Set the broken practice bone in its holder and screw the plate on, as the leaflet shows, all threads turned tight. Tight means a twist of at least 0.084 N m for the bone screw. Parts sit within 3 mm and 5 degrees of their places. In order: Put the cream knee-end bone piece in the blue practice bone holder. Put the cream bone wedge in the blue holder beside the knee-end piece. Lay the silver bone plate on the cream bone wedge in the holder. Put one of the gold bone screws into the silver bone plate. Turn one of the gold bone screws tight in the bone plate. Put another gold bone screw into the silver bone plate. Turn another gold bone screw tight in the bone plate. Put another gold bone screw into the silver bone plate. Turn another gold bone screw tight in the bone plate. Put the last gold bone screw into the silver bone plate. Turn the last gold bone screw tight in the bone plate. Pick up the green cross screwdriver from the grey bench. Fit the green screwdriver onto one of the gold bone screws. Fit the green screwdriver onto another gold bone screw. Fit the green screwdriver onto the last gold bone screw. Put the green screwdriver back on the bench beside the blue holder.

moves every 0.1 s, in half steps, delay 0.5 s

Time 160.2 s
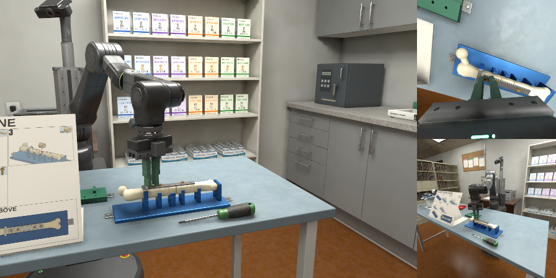C512 R462576454500600500572500570013e413492528

R498498502500540500500
R498498502500582500500
R498498502500596500500
R498498502500596500500
R498498502500596500500
R498498500500596500500
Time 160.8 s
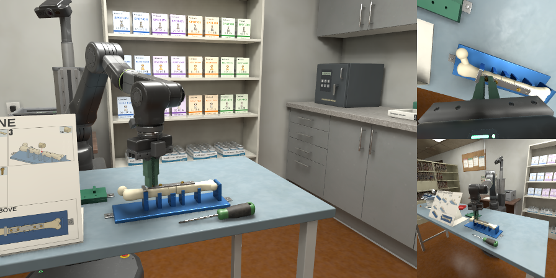C512 R462576454500600500575500567008e413492528

R498498500500596498500
R498498500500598498500
R498498502500598500500
R498498502500596500500
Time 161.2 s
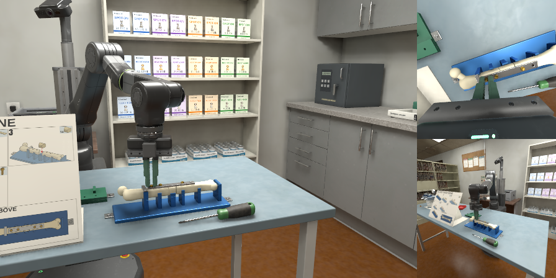C512 R462576454499600500600501492008e413492528

R498498502500596500500
R498498502500596500500
R498498502500596500500
R498498502500596500500
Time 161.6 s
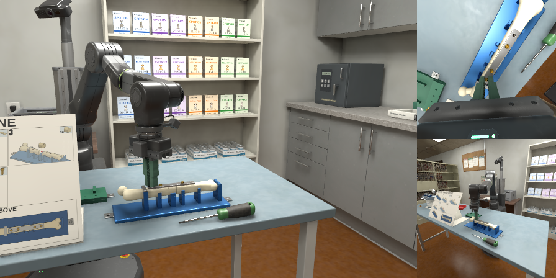C512 R462576454500600501568500427008e413492528

R498498502500596500500
R498498502500590500510
R497498503500558500505
hold
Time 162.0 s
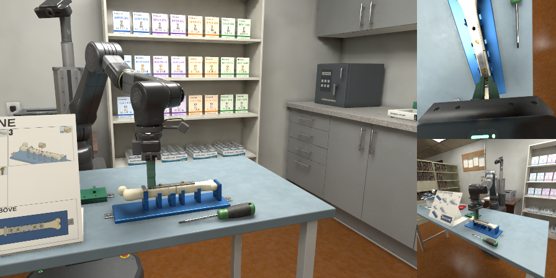C512 R462576454500600500502500400008e413492528

hold
hold
R498498500
hold
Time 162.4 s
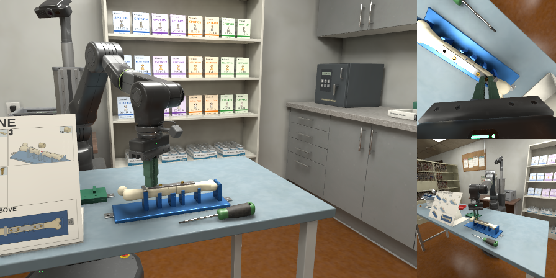C512 R462576454500600500445500417008e413492528

hold
R492486510500492500500
R484472520500482500500
R468468533500464500500
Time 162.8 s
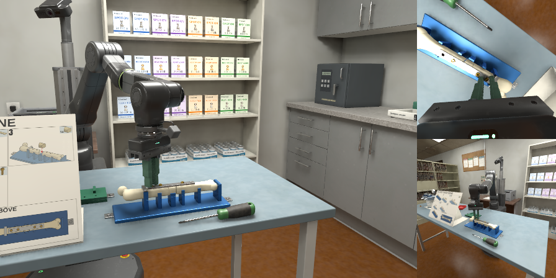C512 R462576454500600500444500417013e413492528

R452470543500450500500
R436474546500440500500
R428478544500436500500
R420484537500434500500
R415490532500432500503
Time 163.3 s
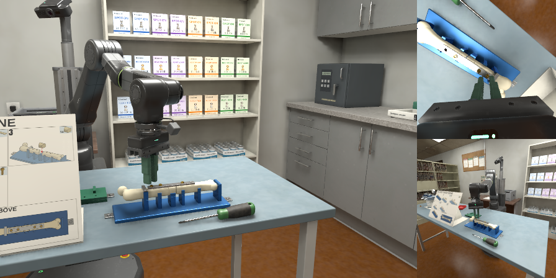C512 R460573457500600500453500412013e410487532

R414494528500432500500
R413498525500434502500
R412502521500434502500
R413506514500434500500
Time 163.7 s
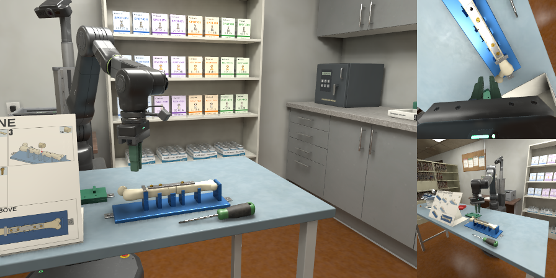C512 R446568466500600500497500400013e399475541

R412510509500434500500
R413516504500432502500
R417522495500432502503
R423532486500434502500
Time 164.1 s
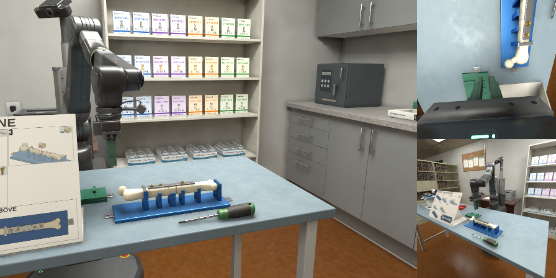C512 R430567471500600500540500409016e390469546

R439542472500434500500
R457548462500438500500
R481546461500448502500
R501538465500458502500
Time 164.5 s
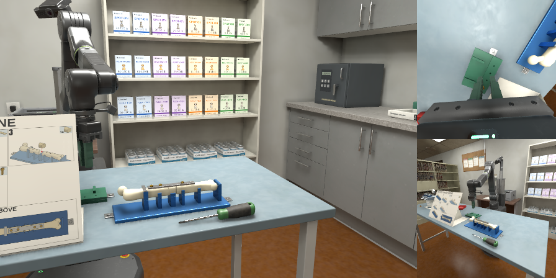C512 R411570473500600500580500440016e382466549

R506532480498474500500
R503526493
R500514500500498500500
R500504502
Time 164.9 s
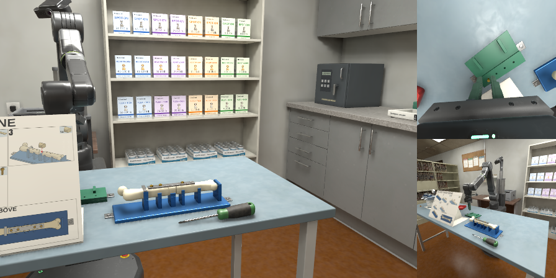C512 R397580466500600500599500489019e380470539

hold
hold
hold
hold
